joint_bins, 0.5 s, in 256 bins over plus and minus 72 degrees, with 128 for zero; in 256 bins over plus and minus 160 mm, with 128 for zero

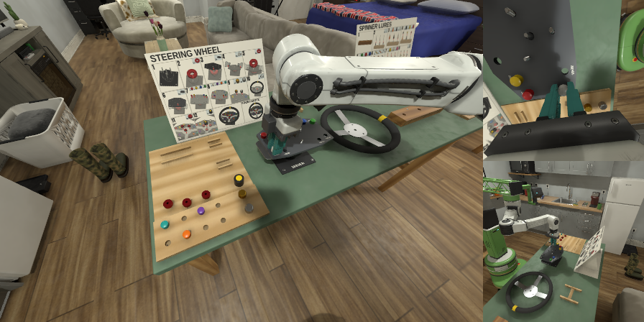R joints 61 90 -90 126 90 -90 -25, 774 -50 104, 0 0 -100, -100 0 0, 17. Torso joints 386. Base. Camera 512 166 446, 58 -24 -78, -39 -92 0

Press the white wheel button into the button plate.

128 127 127 128 126 129 128 21 128 128 128 128
